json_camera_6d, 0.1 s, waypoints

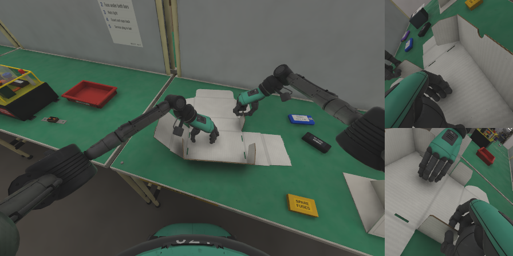R 228 -54 665, -1 69 73, -100 -7 5, 0, tips 19 40 103, 20 55 105, 7 45 64, -10 42 58, -22 41 52. L 47 52 620, 0 63 78, -100 -3 3, 59, tips 17 -7 125, 21 -81 125, 4 -80 125, -12 -80 121, -28 -82 109. Base. Head 0 46. Camera 530, 0 -63 -77
{"right": {"position": [0.228, -0.054, 0.665], "rotation": [-0.084, 0.725, -0.684, -0.996, -0.066, 0.053], "gripper": 0.000, "thumb": [0.019, 0.040, 0.103], "index": [0.020, 0.055, 0.105], "middle": [0.007, 0.045, 0.064], "ring": [-0.010, 0.042, 0.058], "little": [-0.022, 0.041, 0.052]}, "left": {"position": [0.047, 0.052, 0.620], "rotation": [-0.037, 0.779, -0.626, -0.999, -0.026, 0.026], "gripper": 0.059, "thumb": [0.017, -0.007, 0.125], "index": [0.021, -0.081, 0.125], "middle": [0.004, -0.080, 0.125], "ring": [-0.012, -0.080, 0.121], "little": [-0.028, -0.082, 0.109]}, "base": [0.000, 0.000, 0.000], "head": [0.001, 0.799]}

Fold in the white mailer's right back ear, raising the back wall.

{"right": {"position": [0.228, -0.037, 0.638], "rotation": [-0.085, 0.876, -0.475, -0.996, -0.065, 0.058], "gripper": 0.000, "thumb": [0.020, 0.057, 0.094], "index": [0.023, 0.037, 0.093], "middle": [0.007, 0.045, 0.063], "ring": [-0.010, 0.042, 0.057], "little": [-0.021, 0.041, 0.052]}, "left": {"position": [0.042, 0.065, 0.635], "rotation": [-0.035, 0.774, -0.632, -0.999, -0.036, 0.011], "gripper": 0.064, "thumb": [0.015, -0.005, 0.125], "index": [0.022, -0.087, 0.126], "middle": [0.004, -0.081, 0.125], "ring": [-0.012, -0.080, 0.121], "little": [-0.028, -0.081, 0.109]}, "base": [0.000, 0.000, 0.000], "head": [0.003, 0.799]}
